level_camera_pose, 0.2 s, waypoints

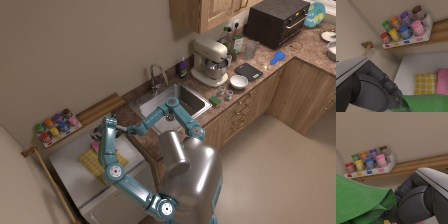R -462 1294 924, -74 50 -45, -58 -12 81, 0, tips 14 39 125, 20 48 125, 5 47 125. L -492 1193 853, -3 99 10, 100 3 -4, 0, tips 14 -40 125, 21 -52 126, 4 -51 126. Base. Camera 2399, -5 75 66, 100 6 0
R384824481426550455442488581000t500500500i500500500m500500500 L377798463497599510600503496000t500500500i500500500m500500500 B500500500

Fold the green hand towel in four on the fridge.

R387821484428555458445490583000t504521492i499486494m500493496 L376800462500599515599502485000t503476490i499516493m500508496
